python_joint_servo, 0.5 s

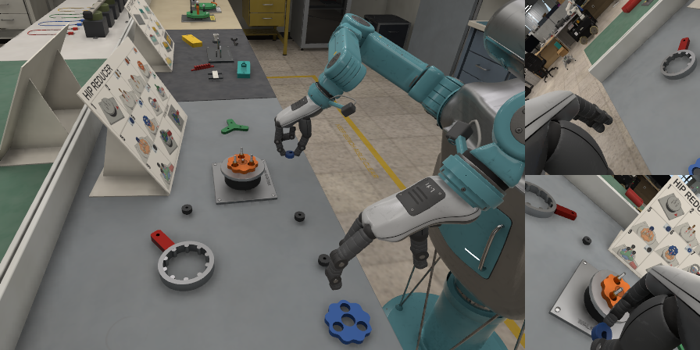R joints 137 51 -106 124 74 -83 85, 529 -213 955, 0 0 -100, 98 -20 0, 9, tips 16 29 124, 16 63 126, 7 44 64. L joints 125 52 -72 111 80 -97 57, 540 232 1061, 1 0 -100, -100 0 -1, 96, tips 15 12 123, 21 -106 124, 4 -106 125. Torso joints 156. Base. Camera 750 490 1409, -18 -79 -58, -98 19 3
right.servo_j([2.397, 0.896, -1.844, 2.169, 1.296, -1.441, 1.485])
right.gripper.move(0.009)
right.move_thumb(0.016, 0.029, 0.124)
right.move_index(0.016, 0.063, 0.126)
right.move_middle(0.007, 0.044, 0.064)
left.servo_j([2.177, 0.915, -1.259, 1.941, 1.404, -1.687, 0.988])
left.gripper.move(0.096)
left.move_thumb(0.015, 0.012, 0.123)
left.move_index(0.021, -0.106, 0.124)
left.move_middle(0.004, -0.106, 0.125)
torso.move(0.156)
base.move(0.000, 0.000, 0.000)

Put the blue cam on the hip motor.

right.servo_j([2.288, 1.006, -1.744, 1.902, 1.543, -1.105, 0.529])
right.gripper.move(0.000)
right.move_thumb(0.016, 0.035, 0.123)
right.move_index(0.016, 0.057, 0.124)
right.move_middle(0.006, 0.044, 0.064)
